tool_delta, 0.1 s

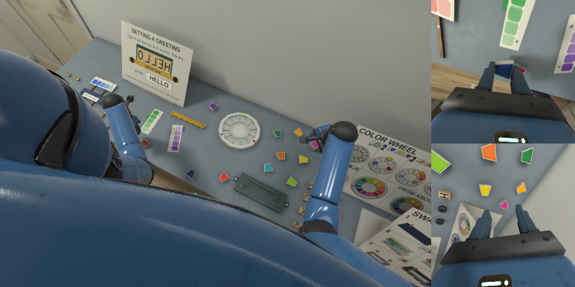R 409 767 366, 11 94 31, -25 -28 93, 53. L -380 855 472, -3 100 6, 93 5 -37, 36. Base. Head 25 65. Camera 936, 0 90 43, 100 0 0

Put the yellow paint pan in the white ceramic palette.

R503487521500500463500 L523546495508507533491
